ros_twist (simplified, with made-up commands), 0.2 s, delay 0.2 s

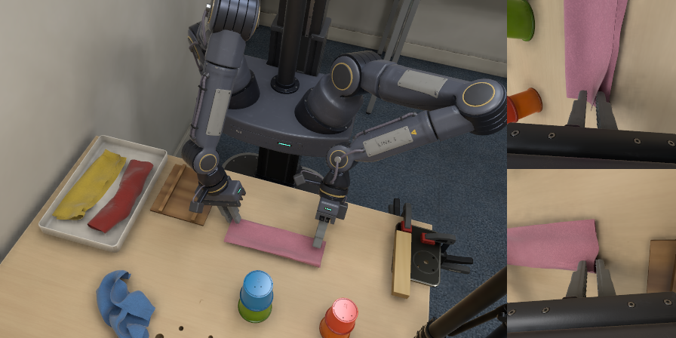R 435 -2 25, 0 38 -93, -1 -93 -38, 13. L 429 221 27, 57 0 -82, -82 0 -57, 13. Base. Camera 1049 193 988, -63 -16 -76, -31 95 6

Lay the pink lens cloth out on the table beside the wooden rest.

right_twist: {linear: {x: 0.001, y: -0.011, z: 0.034}, angular: {x: 0.00, y: 0.00, z: 0.00}}
right_gripper: {position: 0.013}
left_twist: {linear: {x: -0.017, y: -0.001, z: 0.025}, angular: {x: 0.00, y: 0.00, z: 0.00}}
left_gripper: {position: 0.013}
cmd_vel: {linear: {x: 0.000, y: 0.000}, angular: {z: 0.00}}
